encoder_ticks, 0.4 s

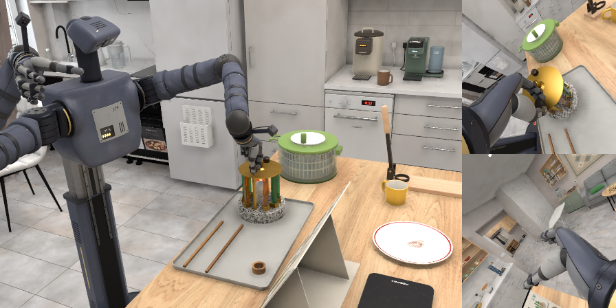R joints 86 64 -28 119 38 -95 124, 517 -381 647, 95 29 -13, 30 -95 5, 96, tips 15 -12 123, 21 106 124, 4 106 125, -13 107 122, -28 104 102. L joints 109 23 -121 81 100 -105 160, 551 228 203, 0 0 -100, 34 -94 0, 16, tips 14 -29 124, 23 -56 125, 6 -62 125, -10 -43 56, -22 -42 51. Torso joints 793. Camera 1409 -892 866, -60 70 -40, 77 63 -6
3025,2774,1734,3406,2486,972,3458,96,15,-12,123,21,106,124,4,106,125,-13,107,122,-28,104,102,3289,2309,667,2973,3181,851,3865,16,14,-29,124,23,-56,125,6,-62,125,-10,-43,56,-22,-42,51,793

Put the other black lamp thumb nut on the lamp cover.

3025,2774,1734,3405,2485,972,3458,96,15,-12,123,21,106,124,4,106,125,-13,107,122,-28,104,102,3274,2308,665,2972,3172,862,3870,1,14,-36,122,23,-55,125,6,-57,123,-10,-42,57,-21,-41,51,793
